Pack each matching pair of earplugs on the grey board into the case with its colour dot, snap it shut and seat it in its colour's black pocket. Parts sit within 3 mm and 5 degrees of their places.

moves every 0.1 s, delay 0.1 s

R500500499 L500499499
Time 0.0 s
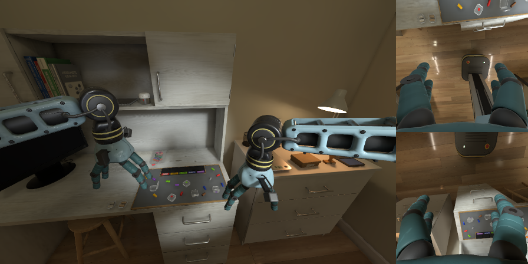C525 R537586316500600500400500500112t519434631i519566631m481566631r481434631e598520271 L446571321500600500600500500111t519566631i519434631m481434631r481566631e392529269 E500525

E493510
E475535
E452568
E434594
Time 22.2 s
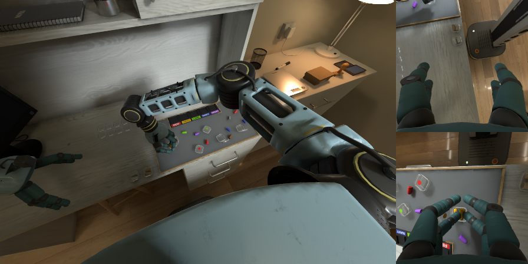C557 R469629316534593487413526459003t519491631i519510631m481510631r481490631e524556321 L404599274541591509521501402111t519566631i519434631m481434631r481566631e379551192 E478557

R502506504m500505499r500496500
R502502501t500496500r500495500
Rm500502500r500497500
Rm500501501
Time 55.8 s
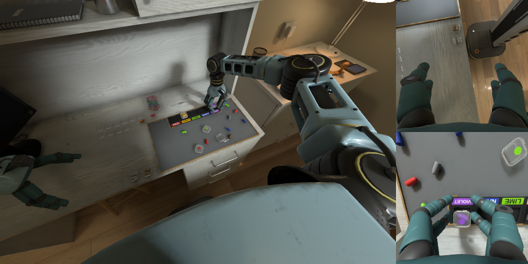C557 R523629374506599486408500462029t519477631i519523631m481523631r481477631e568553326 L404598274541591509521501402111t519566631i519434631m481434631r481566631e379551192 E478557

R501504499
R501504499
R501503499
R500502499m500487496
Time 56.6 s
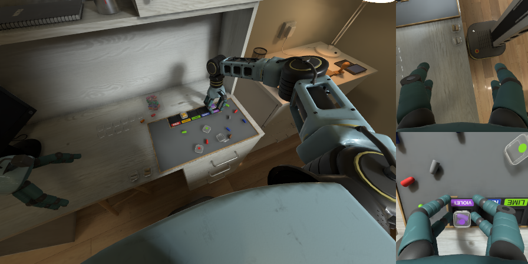C557 R523631374506599486408500462039t519472631i519528631m481524630r481476630e567554326 L404598274541591509521501402111t519566631i519434631m481434631r481566631e379551192 E478557

Rt500499500m500498499r500502499
Rm500499499r500501500
Rm500499500r500501500
Rm500501500r500500501
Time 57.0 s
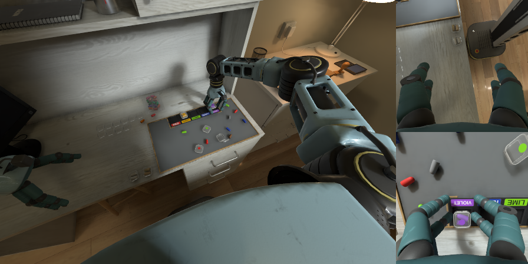C557 R523631374506599486408500462041t519471631i519529631m481524630r481475630e567554326 L404598274541591509521501402111t519566631i519434631m481434631r481566631e379551192 E478557

Rr500499501
Rm500502501r500498501
Rm500503501r500497501
Rm500503501r500497501
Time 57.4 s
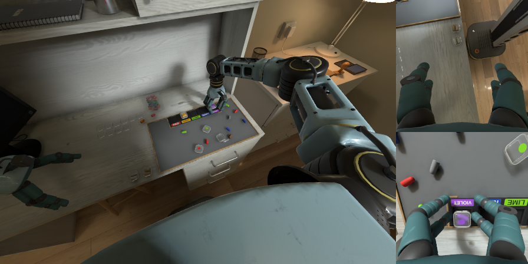C557 R523631374506599486408500462042t519471631i519529631m481526630r481474631e567554326 L404598274541591509521501402111t519566631i519434631m481434631r481566631e379551192 E478557

hold
Rm500502500r500498500
hold
R501493498
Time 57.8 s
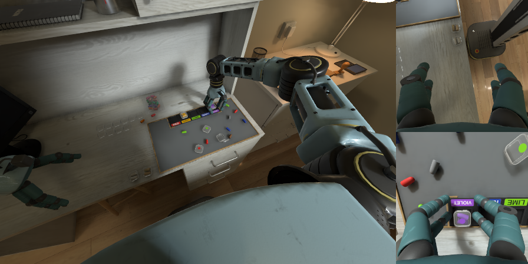C557 R523631374506599486408500462042t519471631i519529631m481529631r481471631e567554326 L404598274541591509521501402111t519566631i519434631m481434631r481566631e379551192 E478557

R501482496
R503474485500499501500t500499500i500501500m500501500r500499500
R507474466
R511481447499498500500e542486487
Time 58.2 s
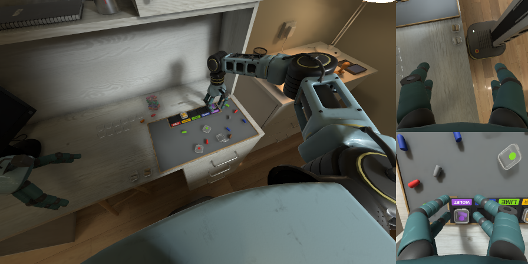C557 R524624369506599486408500461043t519471631i519529631m481529631r481471631e574550324 L404598274541591509521500402111t519566631i519434631m481434631r481566631e379551192 E478557

R514489433498497500500e546490482
R515495427498497500500e544494479
R515499423498497500500e541498478
R514500424498497500500e537500477
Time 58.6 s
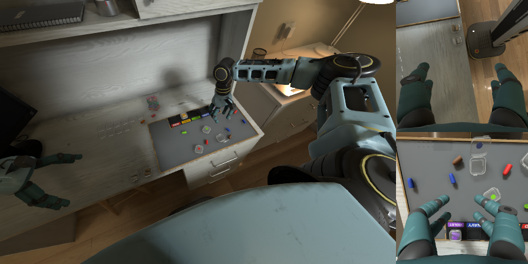C557 R528623346506599487409500458043t519470631i519530631m481530631r481470631e589549317 L404599274541591509521500402111t519566631i519434631m481434631r481566631e378551192 E478557

R513500426497497500500e531502478
R512500436e525503481
R510500449497498500500e518502485
R507499466
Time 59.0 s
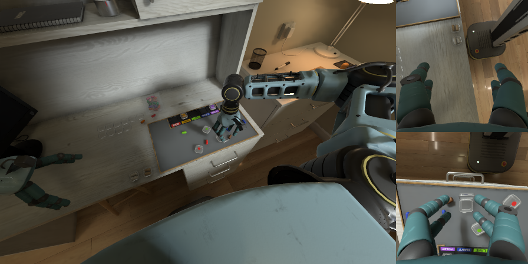C557 R532622324507599485410500456043t519470631i519530631m481530631r481470631e599549310 L404599274541591509521500402111t519566631i519434631m481434631r481566631e378551192 E478557

R504500481
hold
hold
hold
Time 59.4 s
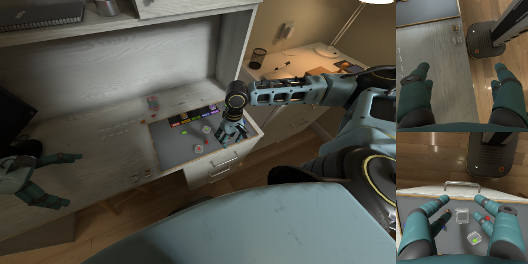C557 R533623320507598484411499455043t519470631i519530631m481530631r481470631e601549308 L404599274541591509521500402111t519566631i519434631m481434631r481566631e378551192 E478557

hold
R501506499500500499500
R500512498501500499500
R500516498
R500516498
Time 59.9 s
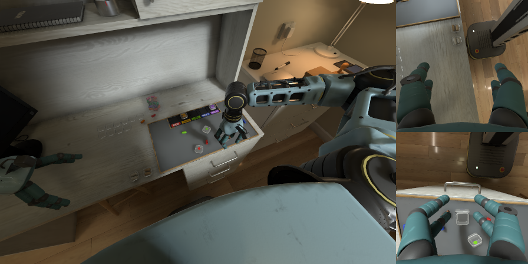C557 R533625319508598484411500455043t519470631i519530631m481530631r481470631e600550309 L404599274541591509521501402111t519566631i519434631m481434631r481566631e378551192 E478557

hold
R501505499
R501501499
Rt500505500i500495500m500495500r500505500
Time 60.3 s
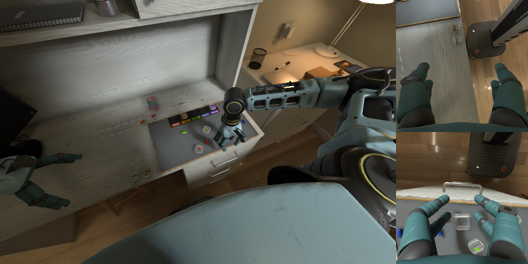C557 R533629319508598484411500455043t519470631i519530631m481530631r481470631e599551310 L404599274541591509521501402111t519566631i519434631m481434631r481566631e378551192 E478557

hold
Rt500505500i500495500r500505500
Rt500505500i500495500m500495500r500505500
Rt500501500i500498500m500499500r500502500
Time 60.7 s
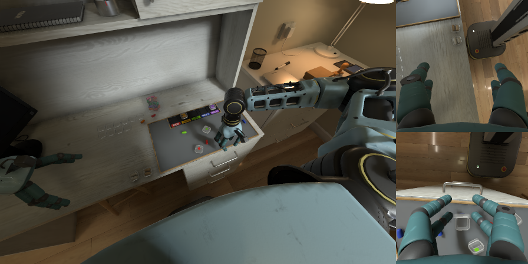C557 R533629319508598485411500455033t519475631i519525631m481525631r481475631e599551310 L404599274541591509521501402111t519566631i519434631m481434631r481566631e378551192 E478557

Rt500507498i500490497m500489497r500511497
Rt500513495i500480492m500479492r500521492
Rt500516494i500475490m500473489r500527489
Rt500510496i500484493m500476491r500524491
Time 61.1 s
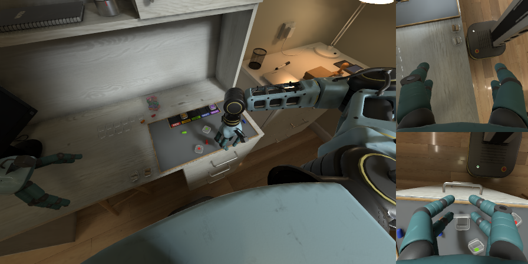C557 R533629319508598485411500455010t519486628i519512627m481523630r481477631e599551310 L404599274541591509521501402111t519566631i519434631m481434631r481566631e378551192 E478557

Rt500491504i500513506m500498501r500502501
Rt500488505
Ri500516506m500497501
Rr500504500
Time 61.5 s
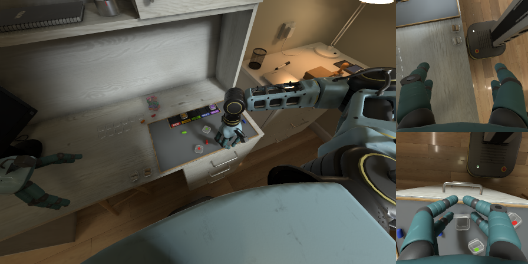C557 R533629319508598485411500455019t519481630i519516630m481524632r481476632e599551310 L404599274541591509521501402111t519566631i519434631m481434631r481566631e378551192 E478557

Rm500495499r500505499
Rm500494499
R500499500r500506499
R500497500m500493498r500506498
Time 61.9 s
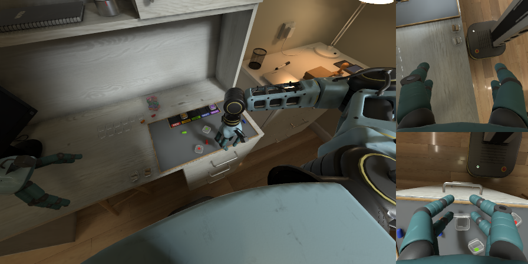C557 R533628319508598485411500455026t519479631i519521631m481524632r481476632e599551310 L404599274541591509521501402111t519566631i519434631m481434631r481566631e378551192 E478557

R500496506500498500500r500507498
R501497518500494500500m500492498
R501498535500489500500r500508498
R501498550500484500500m500492498
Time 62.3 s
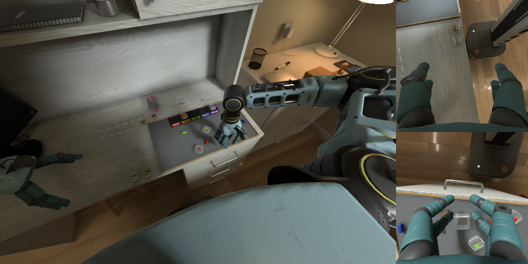C557 R533628325509598485414500450026t519479631i519521631m481523632r481476632e598550311 L404599274541591509521501402111t519566631i519434631m481434631r481566631e378551192 E478557

R500498555500483500500m500491498r500509497
R500498548500484500500
R500500534500489499500r500510497e484497512
R500502518499494498500m500490497
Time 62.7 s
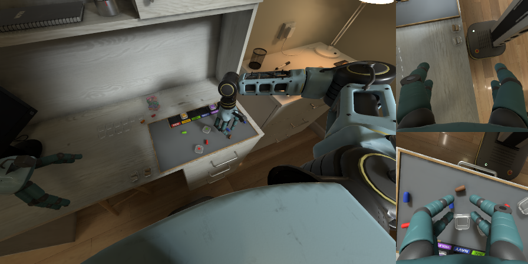C557 R533627341512598485424499435026t519479631i519521631m481524632r481477631e592550316 L404599274541591509521500402111t519566631i519434631m481434631r481566631e378551192 E478557

R499503509495498494500m500489497r500510497
R497500506489499489500
R495497505485500486500m500489497r500511497
R495496505485500486500m500488496
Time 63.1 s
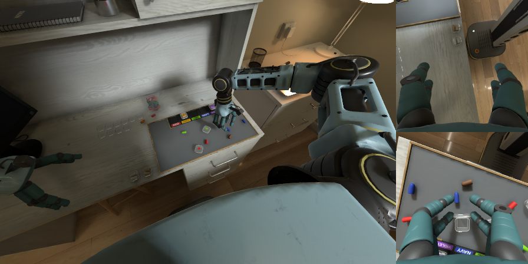C557 R532627344522594475425500433026t519479631i519521631m481523632r481477631e582550321 L404599274541591509521501402111t519566631i519434631m481434631r481566631e378551192 E478557

R496497503489500489500t500490500i500510500m500498497r500501498
R498498502494500494500m500500497r500500498
Rt500492500i500508500m500501498r500499498
Rm500502499r500499499
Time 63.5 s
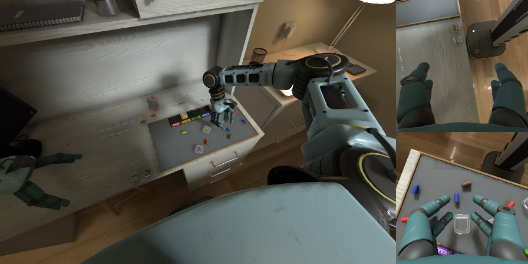C557 R532626345531589466425500433043t519470631i519529631m481524630r481475630e575551324 L404599274541591509521500402111t519566631i519434631m481434631r481566631e379551192 E478557

Rm500503500r500498500
Rm500504500r500497500
Rm500504501r500496501
Rm500504502r500496501
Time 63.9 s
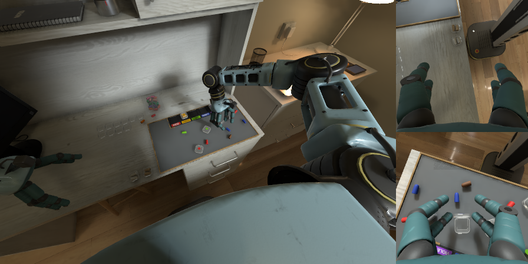C557 R531626345531589466425500433045t519469631i519530631m481527629r481473630e575551324 L404599274541591509521501402111t519566631i519434631m481434631r481566631e379551192 E478557

hold
hold
R501490499
R502481498t500506500i500494500m500494500r500505500
R512476493498499499500t500512500i500488500m500488500r500511500
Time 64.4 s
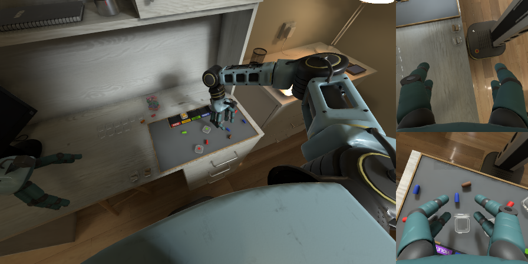C557 R532624345531589466425500434043t519470631i519530631m481530631r481471631e576550324 L404599274541591509521500402111t519566631i519434631m481434631r481566631e379551192 E478557

R522480488497498498500t500512500i500488500m500488500r500511500e518490493 Le499499501
R526494486497498498500t500504499i500495499m500494499r500505499e518496493
R522509488497499498500t500513496i500480493m500480493r500520494e512501495
R514520492t500504499i500494498m500494498r500505499
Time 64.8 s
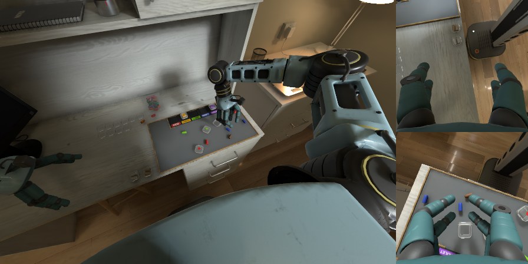C557 R539621341533587464427500432019t519482630i519517630m481517630r481482630e582548321 L404599274541591509521501402111t519566631i519434631m481434631r481566631e378551192 E478557

R507522496t500512496i500483494m500483493r500516494
R503515498t500496502i500507503m500507503r500494503
R501508499
hold
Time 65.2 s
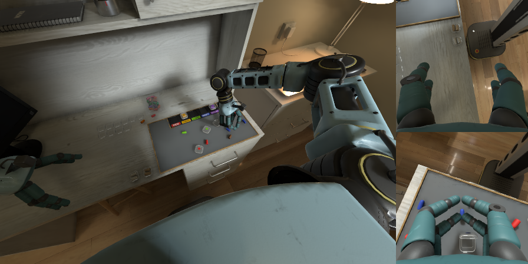C557 R540627340534586463427499432010t519486630i519512629m481512629r481487629e582551321 L404599274541591509521500402111t519566631i519434631m481434631r481566631e379551192 E478557

Ri500505502m500505502
hold
hold
R500505500
R500510500
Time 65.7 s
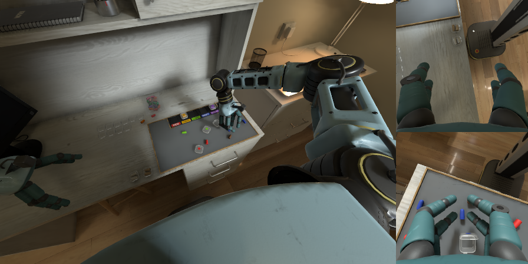C557 R540627340534587463427499432018t519483631i519517631m481517631r481483631e581551321 L404599274541591509521501402111t519566631i519434631m481434631r481566631e378551192 E478557

R500514500
R500515499t500504500i500495500m500495500r500505500
R500510499501500500500
Rt500505500i500495500m500495500r500505500
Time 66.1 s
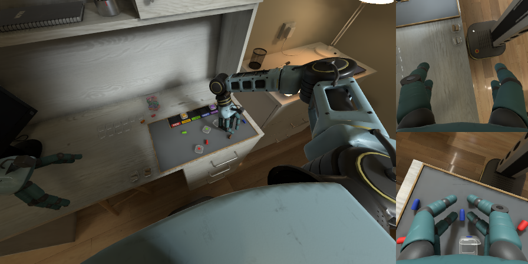C557 R540632340534586463427500432012t519486631i519514631m481514631r481486631e580553322 L404599274541591509521501402111t519566631i519434631m481434631r481566631e379551192 E478557

Rt500505500i500495500m500495500r500504500
Rt500506498i500490496m500490496r500510496
Rt500502500i500498500m500498500r500502500
R501498500t500506498i500490496m500489496r500511496
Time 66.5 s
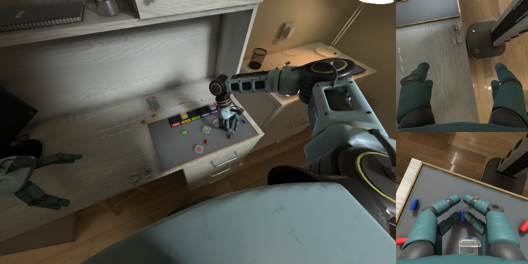C557 R540632340534587463427500432000t519491630i519507629m481509630r481491630e580553322 L404599274541591509521501402111t519566631i519434631m481434631r481566631e378551192 E478557

R501489500t500498501i500503502m500501501r500499501
R500477500t500504499i500494498m500492497r500508497
R498464499t500498501i500503502m500501501r500499501
R495457499500502499500i500503501e502483499 Le500500501
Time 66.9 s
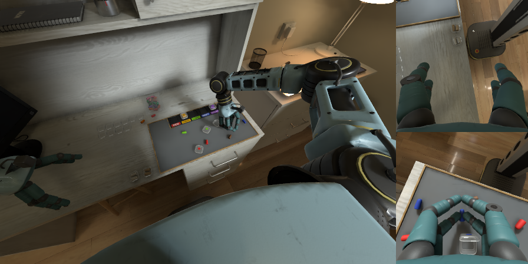C557 R540626340534587464427500432000t519492630i519506630m481509631r481491631e582551321 L404599274541591509521500402111t519566631i519434631m481434631r481566631e378551192 E478557

R489463499503514496500e498486501
R482474499507527493500e492488503
R476486499509539489500
R472493500509544487500m500500499
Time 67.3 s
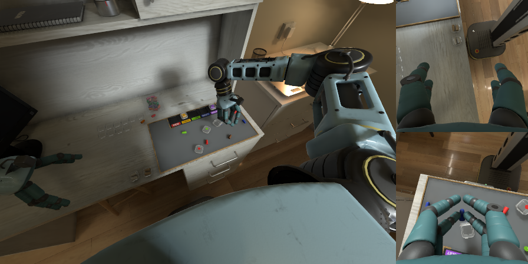C557 R534615340530587461412510453003t519491631i519510631m481510632r481490632e580546322 L404598274541591509521500402111t519566631i519434631m481434631r481566631e378551192 E478557

R469497501508547485500
R467500502506548484500m500499499r500501499
R466501503504548483500e469504510
R467502505501548482500e468503508
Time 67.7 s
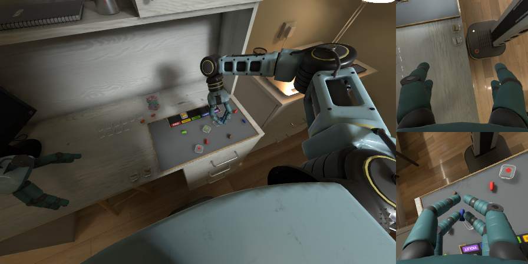C557 R523614341523585453405529508003t519490631i519510631m481511631r481490631e572547325 L404598274541591509521501402111t519566631i519434631m481434631r481566631e379551192 E478557

R469502507498548482500
R473505508496546483500
R479511508495541486500m500498499
R487518507496534489500
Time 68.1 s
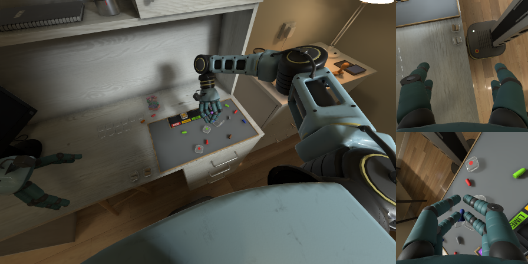C557 R513616343511580440430549552003t519490631i519510631m481510631r481490631e562550327 L404599274541591509521501402111t519566631i519434631m481434631r481566631e379551192 E478557

R497523505497522493500
R505524502m500498500
R507517500
hold
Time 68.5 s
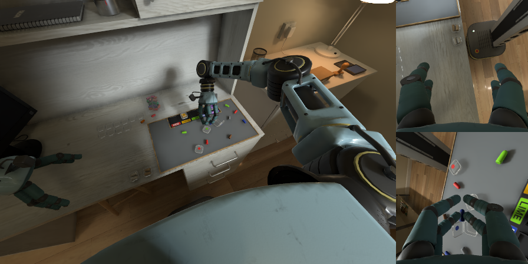C557 R512624345504577436444555563003t519490631i519510631m481510631r481490631e560555327 L404599274541591509521501402111t519566631i519434631m481434631r481566631e379551192 E478557

hold
Rr500502499
hold
hold
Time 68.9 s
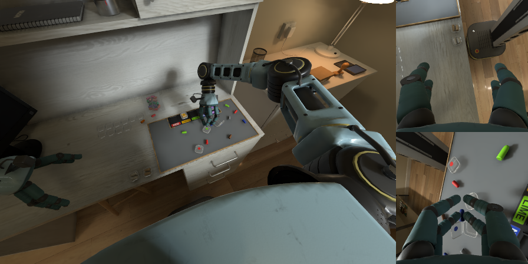C557 R513624345504577437444554563003t519490631i519510631m481510631r481490631e560555327 L404599274541591509521501402111t519566631i519434631m481434631r481566631e379551192 E478557

R503499499503504504500t500492500i500508500m500507500r500493500
R506499497507509508500m500509499r500491500e530491497
R509498495512515513500r500491500
R512498493515520516500i500503500m500504500r500496500
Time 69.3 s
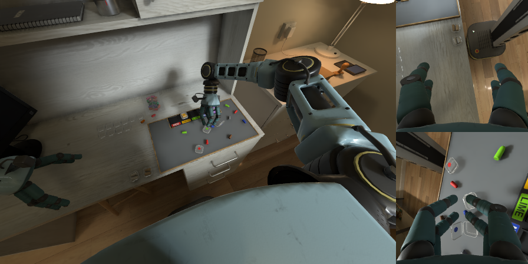C557 R514625344493581442446546571017t519483631i519516631m481516631r481483631e569553325 L404599274542591509521500402111t519566631i519434631m481434631r481566631e379551192 E478557

R513497492519523518500r500499500
R512497492521524519500
R510498492522523518500
R509499492521521516500
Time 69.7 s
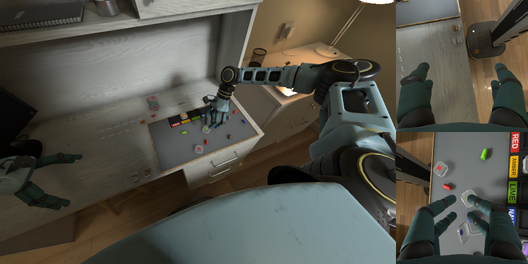C557 R517625343463588469462516591019t519482631i519517631m481518631r481482631e593551314 L404599274541591509521501402111t519566631i519434631m481434631r481566631e378551192 E478557

R508503492515515511500
R508506493509509507500
R506506495
R503504497
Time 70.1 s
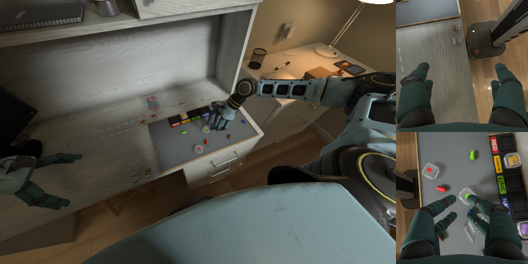C557 R519626341452587487474500597019t519482631i519517631m481518631r481482631e602552307 L404599274541591509521501402111t519566631i519434631m481434631r481566631e378551192 E478557

hold
hold
hold
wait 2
R499499502503495499500
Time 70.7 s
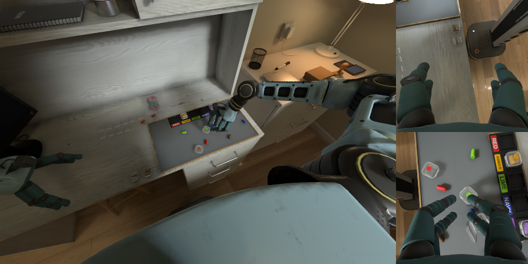C557 R519627341451586487474500597019t519482631i519517631m481518631r481482631e604552305 L404599274541591509521501402111t519566631i519434631m481434631r481566631e378551192 E478557

R498499505505489497500
R496499508508482496500
R496500510510479495500
R496500509510480496500
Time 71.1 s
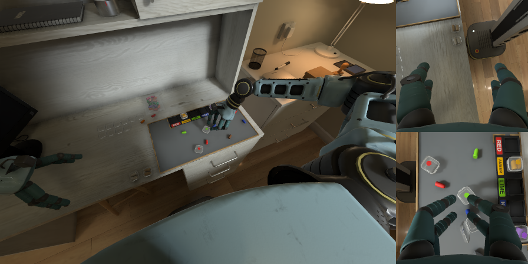C557 R518627343457589486458494590019t519482631i519517631m481518631r481482631e600552308 L404599274541591509521501402111t519566631i519434631m481434631r481566631e378551192 E478557

R497500508509484497500
R499499504505490499500
R500499502
hold
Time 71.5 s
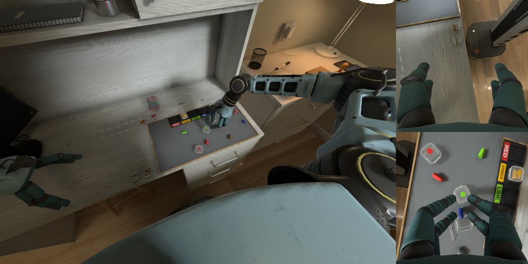C557 R518627345461591487445488583019t519482631i519517631m481518631r481482631e598552310 L404599274541591509521501402111t519566631i519434631m481434631r481566631e378551192 E478557

hold
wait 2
R501506499501499500500
R501512498501497500500e497500503
R501516498501496500500
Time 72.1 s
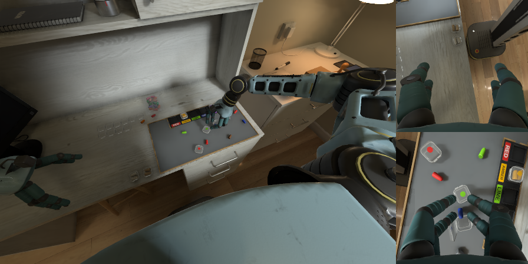C557 R518628345461591487444488582019t519482631i519517631m481518631r481482631e598552311 L404599274541591509521501402111t519566631i519434631m481434631r481566631e378551192 E478557

R501515498500496500500t500505500i500495500m500495500r500504500
R501510499
Rt500505500i500495500m500495500r500504500
R501501499t500505500i500495500m500495500r500504500
